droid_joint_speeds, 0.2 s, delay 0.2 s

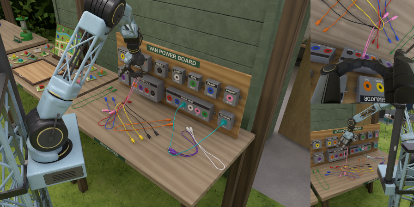R joints -11 32 43 104 -29 41 -69, 561 495 257, 13 20 -97, -71 70 5, 0, tips 0 -11 159, 30 102 174, 0 7 161, -30 98 175. Torso joints 533. Base. Camera 178 -888 985, 29 79 -54, 94 -34 1

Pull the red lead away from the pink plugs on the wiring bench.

[-0.07, -0.12, 0.11, 0.01, 0.14, 0.20, 0.08, 1.00, 0.000, 0.000, 0.000, 0.000, 0.000, 0.000, 0.000, 0.000, 0.000, 0.000, -0.011, 0.007, 0.000, 0.000, 0.000, 0.00]
